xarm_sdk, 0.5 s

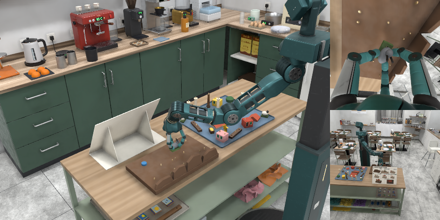R 422 425 124, -10 -2 -99, -99 13 10, 30, tips 0 -22 152, 21 12 152, -20 12 152. Base. Camera -636 1324 1111, 68 -54 -49, -64 -77 -4
arm.set_servo_cartesian([422.1, 425.2, 123.5, 174.5, -2.0, -97.5])
arm.set_gripper_position(171)
arm.move_thumb(0.0, -22.4, 152.5)
arm.move_index(20.9, 12.1, 152.1)
arm.move_middle(-20.0, 11.5, 151.8)
base.move(0.0, 0.0, 0.0)

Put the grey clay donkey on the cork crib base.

arm.set_servo_cartesian([358.8, 478.4, 88.0, 174.5, -1.6, -92.6])
arm.set_gripper_position(88)
arm.move_thumb(0.0, -15.4, 149.5)
arm.move_index(15.9, 6.1, 150.1)
arm.move_middle(-16.0, 7.6, 150.6)
